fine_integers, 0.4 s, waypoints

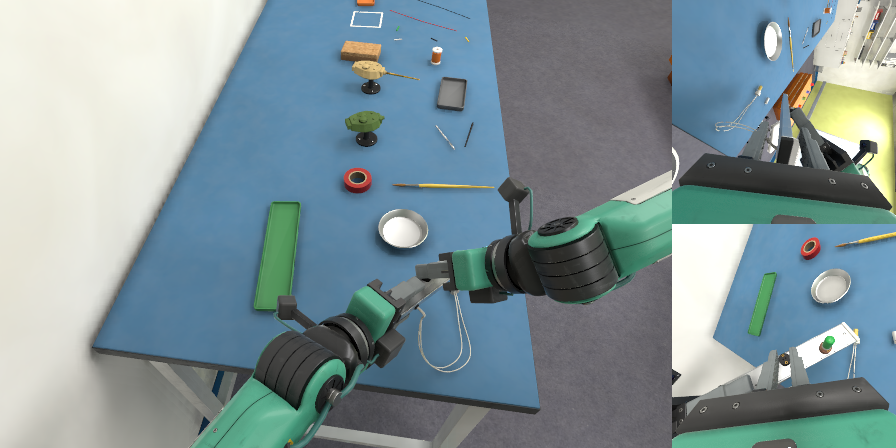R 608 -68 180, 63 28 -73, -9 -90 -43, 16. L 584 -7 187, 23 -86 -45, 11 -44 89, 45. Camera 378 207 727, 54 -29 -79, -51 -86 -3
60831,-6804,17984,-25886,3195,-8917,1621,58368,-690,18678,20248,2631,1659,4486

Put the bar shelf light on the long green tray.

62254,-6000,17666,-26011,2340,-9079,0,57043,3935,21102,20248,2630,1660,4486
